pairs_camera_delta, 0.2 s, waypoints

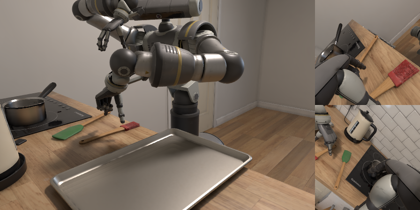R -170 -226 938, 3 96 29, -72 22 -65, 81, tips 13 -10 103, 18 89 104, 3 90 105, -11 90 102, -24 88 86. L -139 36 753, 3 96 29, 67 20 -72, 61, tips 13 11 103, 13 -89 104, 5 -37 63, -8 -33 56, -18 -32 51. Camera 307, -3 -96 -29

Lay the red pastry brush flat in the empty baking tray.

R: position x=+0 y=+0 z=+0 | L: position x=+0 y=+5 z=+1 grip=-11 thumb thumb_x=+0 thumb_y=-8 thumb_z=+0 index index_x=+0 index_y=+8 index_z=+0 middle middle_x=+0 middle_y=+0 middle_z=+0 ring ring_x=+0 ring_y=+0 ring_z=+0 little little_x=+0 little_y=+0 little_z=+0
